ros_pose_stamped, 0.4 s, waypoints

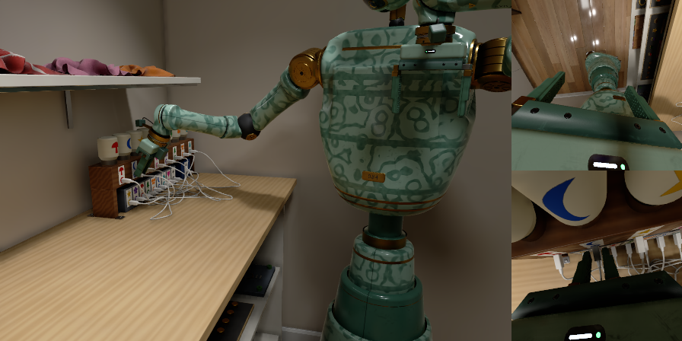R 312 -706 121, 18 -48 -86, -94 -34 0, 21. L 295 141 359, 0 0 -100, 0 -100 0, 110. Base. Camera 1132 300 412, -81 -55 -22, -56 83 0
right_pose: {position: {x: 0.3123, y: -0.7059, z: 0.1214}, orientation: {x: 0.789, y: -0.553, z: 0.220, w: 0.153}}
right_gripper: {position: 0.0207}
left_pose: {position: {x: 0.2947, y: 0.1409, z: 0.3585}, orientation: {x: -1.000, y: -0.001, z: 0.000, w: 0.000}}
left_gripper: {position: 0.1100}
base: {forward: 0.0000, left: 0.0000, turn_left: 0.000}

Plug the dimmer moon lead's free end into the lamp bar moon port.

right_pose: {position: {x: 0.2925, y: -0.6589, z: 0.1414}, orientation: {x: 0.788, y: -0.553, z: 0.222, w: 0.154}}
left_pose: {position: {x: 0.2945, y: 0.1407, z: 0.3591}, orientation: {x: -1.000, y: -0.001, z: 0.000, w: 0.000}}
base: {forward: 0.0001, left: 0.0001, turn_left: 0.000}
